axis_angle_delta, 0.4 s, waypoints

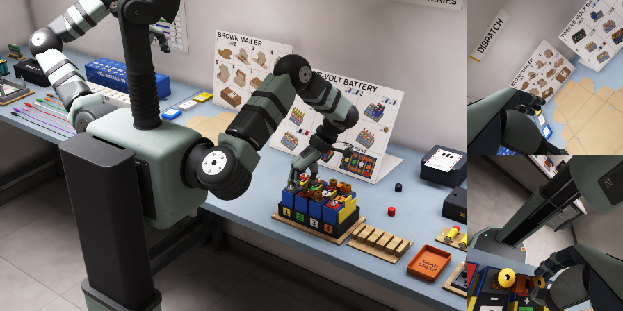R 418 -198 128, 0 0 -100, -84 55 0, 14, tips 12 25 104, 19 51 105, 5 53 105, -9 37 47. L 434 359 401, 0 0 -100, -100 0 0, 81, tips 13 10 103, 18 -89 104, 3 -89 105, -11 -90 102. Base. Camera -821 -1018 1087, 66 57 -50, 63 -78 -6

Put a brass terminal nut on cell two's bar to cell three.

right position: 0.1 0.1 -0.1; rotation: 0.00 0.00 -1.00 53.0; gripper: 0.0; thumb: 0.1 1.0 -0.3; index: 0.0 -0.5 -0.2; middle: 0.0 -0.7 -0.3; ring: 0.0 0.0 0.0
left position: 0.0 0.0 0.0
base: 0.0 0.0 0.0
